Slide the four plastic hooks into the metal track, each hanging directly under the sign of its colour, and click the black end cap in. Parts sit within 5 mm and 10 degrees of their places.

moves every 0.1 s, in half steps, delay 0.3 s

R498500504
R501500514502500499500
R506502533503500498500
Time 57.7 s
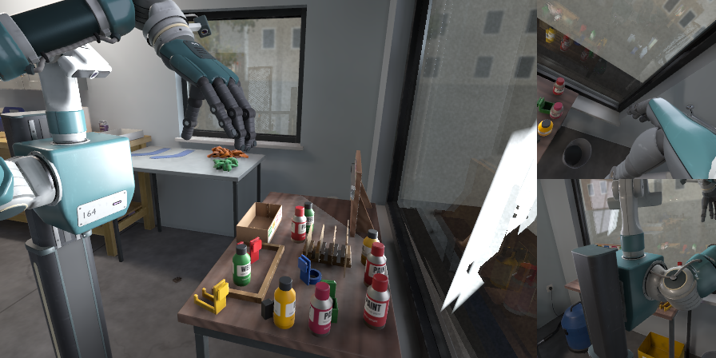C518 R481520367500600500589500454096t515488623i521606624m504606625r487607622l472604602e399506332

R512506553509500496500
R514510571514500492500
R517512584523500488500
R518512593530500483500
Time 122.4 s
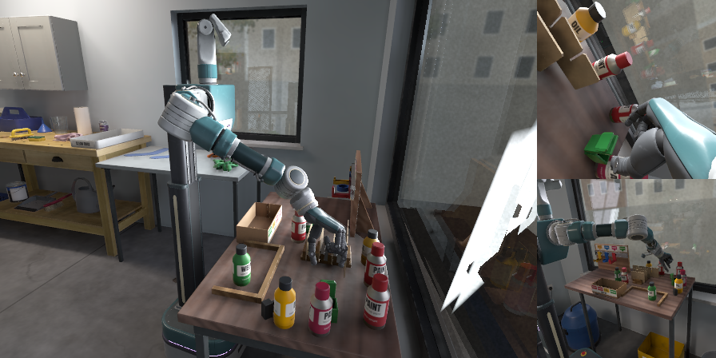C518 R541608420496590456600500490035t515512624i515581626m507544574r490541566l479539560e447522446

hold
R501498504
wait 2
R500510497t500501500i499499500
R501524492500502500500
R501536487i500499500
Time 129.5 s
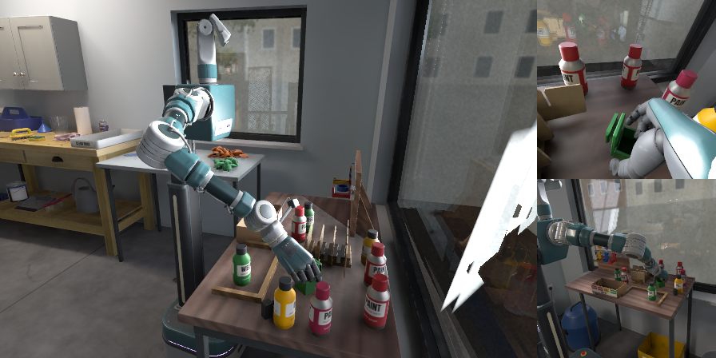C518 R532629434537589526557500418038t515510624i515583625m506543574r490540566l479539559e431540446

R498500501t501507499i501492499m500500498r500501499l500500499
Rt501515498i502485497m500500497r500500497l500500497
Rt501519497i502481496m500500497l501500497
R500494503t501518496m500500497r500500497
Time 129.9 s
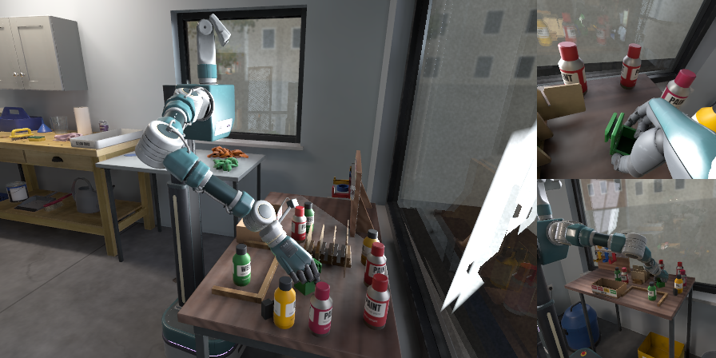C518 R531629434537589526557500418029t515516624i515576626m506543574r490540566l479539559e431539445

R498476504t501521495i502479495m500500497r500500497l501501498
R499454506m500500497r500500497l500500498
R505432514t501521496i503479495m500500497r500500497l500500498
R512420526m500500497r500500497l500500498
R522414548e496466495
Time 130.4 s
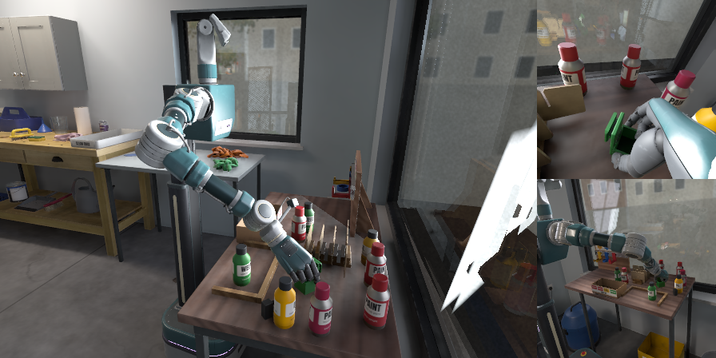C518 R531628434537589526557500418026t515518624i515575625m506543569r490540562l479539556e430539445

R532418568m500500497r500501498l500501498
R538426583500502500500
R542434588500508500500
R544442592500520500500m500501499r499501499l500501499
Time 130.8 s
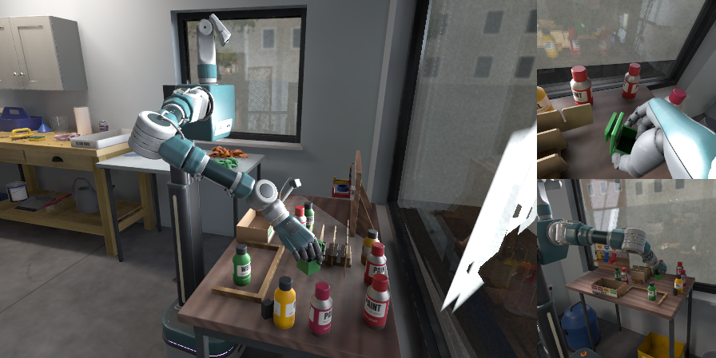C518 R534613438537589525557500418026t515518624i515575625m506543566r491540559l479540553e427532444

R545452596500532500500
R547464602500544500500e606508517
R549476605500554500500r500501499
R550490607500558500500
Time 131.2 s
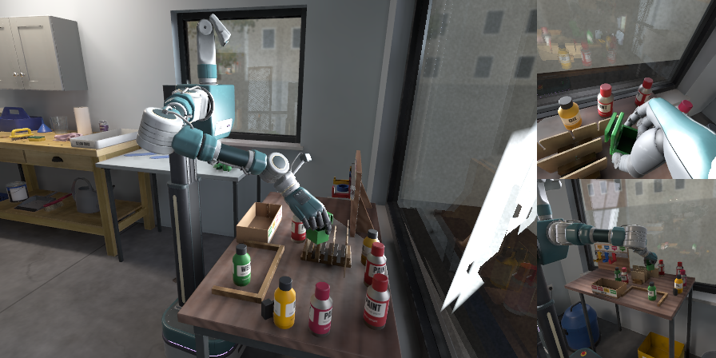C518 R542600455539589523551500414026t515518624i515575625m506544564r490541557l479541552e434530444

R549506608500558500500
R549516605500556500500
R550522602500554500500e638520598
R548526591498544501500e622496600
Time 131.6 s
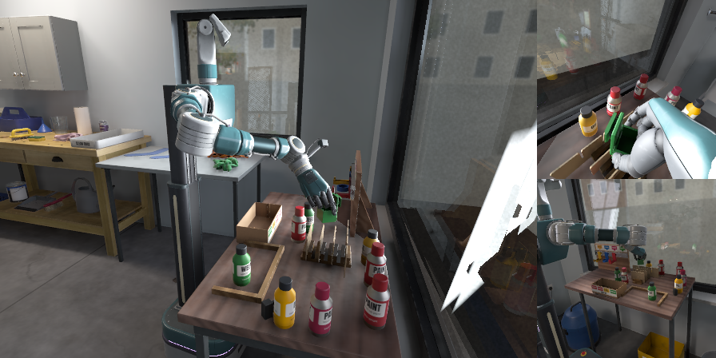C518 R553594478545589507514500401027t515518624i515575625m506544563r490542556l478541551e466536454

R547522575497532500500e598482592
R540522552500518500500e565484569
R532518531500508500500e541494549
R519510513
